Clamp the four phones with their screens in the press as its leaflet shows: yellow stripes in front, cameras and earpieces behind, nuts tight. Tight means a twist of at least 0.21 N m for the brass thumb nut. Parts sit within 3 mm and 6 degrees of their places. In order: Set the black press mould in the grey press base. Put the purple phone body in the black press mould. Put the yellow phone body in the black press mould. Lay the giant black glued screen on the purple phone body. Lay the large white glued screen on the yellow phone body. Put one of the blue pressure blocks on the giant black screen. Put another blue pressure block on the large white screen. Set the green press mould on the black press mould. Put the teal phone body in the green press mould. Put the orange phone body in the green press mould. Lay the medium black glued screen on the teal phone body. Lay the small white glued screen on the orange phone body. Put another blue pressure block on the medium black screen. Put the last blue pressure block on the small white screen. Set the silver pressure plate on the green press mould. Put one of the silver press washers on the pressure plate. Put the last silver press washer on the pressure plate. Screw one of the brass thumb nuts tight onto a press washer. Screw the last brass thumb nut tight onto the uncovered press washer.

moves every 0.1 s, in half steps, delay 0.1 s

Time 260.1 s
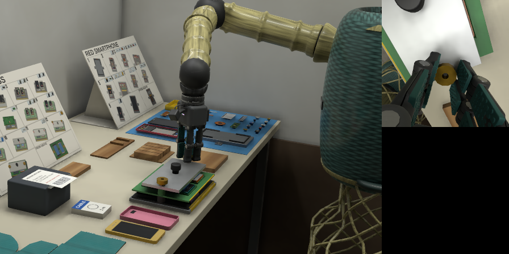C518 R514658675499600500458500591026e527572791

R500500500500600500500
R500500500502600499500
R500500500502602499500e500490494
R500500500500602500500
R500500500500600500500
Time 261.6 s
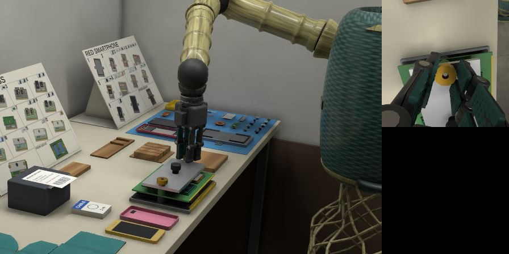C518 R514658675501600500563500422025e529559786

R501502502500600500500
R500502500502600499500
R500502500502600499500
R500502500502600499500
R500502500502600499500e507474486
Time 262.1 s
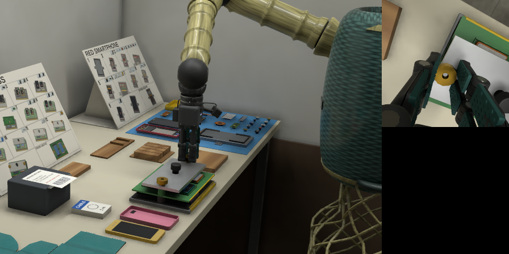C518 R514658675501600499471499404025e531552784

R500502500502602499500
R500502500502602499500
R500502500502600499500
R500502500503600500500e510466475
R500502500503584500500e512464474
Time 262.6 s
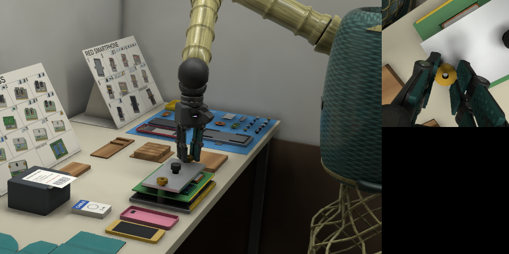C518 R514658675500600498405500470025e533543779

R500502500500544500500
R500502500500512500500
hold
hold
R500500500500500500500
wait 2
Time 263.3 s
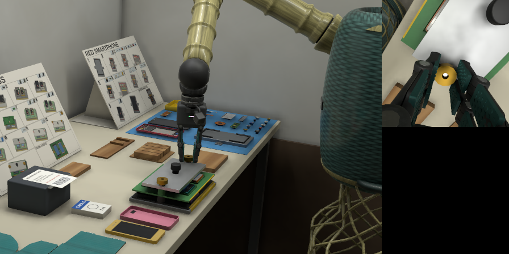C518 R514658675499600499400499499025e535538776

hold
R500500500500498500510
R500502500500490500500
R500502500500452500500
R502500499500414500500
R500500500500400500500
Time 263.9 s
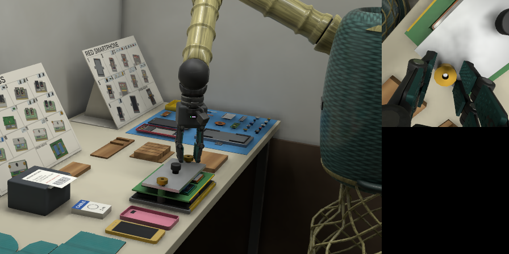C518 R514658675500600499403500474035e534540777

R500500500500398500500
R502500499500400500500
R502500499498400501500
R500500500498398501500
R500500500500400500500
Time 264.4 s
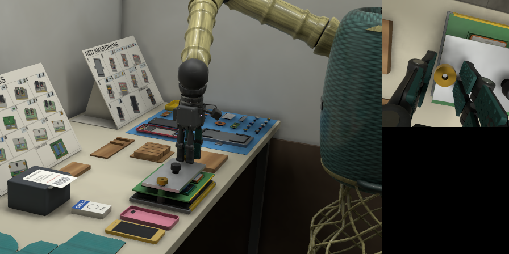C518 R514658675501600499467500405035e531549783

R500500500500400500500
R500500500498400501500e493532514
R500500500498400501500
R500500500500400500500
R500500500500400500500
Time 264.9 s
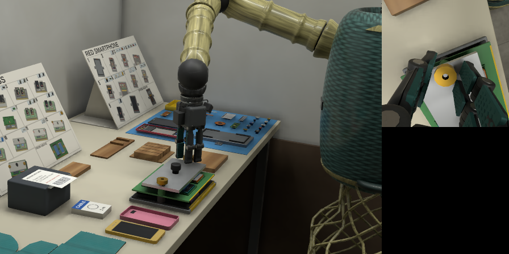C518 R514658675501600500559499419035e529558786

R500500500498400501500
R500498500498400501500
R500500500500400500500e495524507
R500500497501400502500
R502500499500398500500
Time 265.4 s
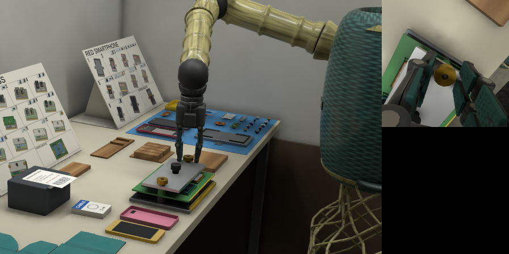C518 R514658675501600501600499503035e528564788

R502500499500398500500
R500500500498400501500
R500500500498400501500e498520507
R500500500500400500500
R500500500500400500500
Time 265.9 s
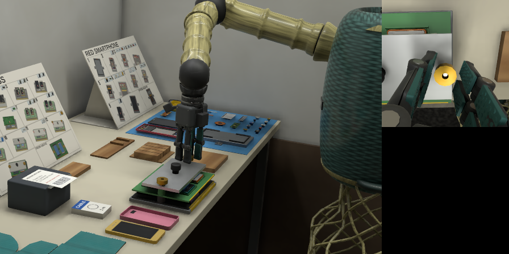C518 R514658675499600501554500584035e528568790

R500500500500400500500
R500500500500400500500
R500500500498400501500e499516508
R500500500498398501500
R500500500501398502500
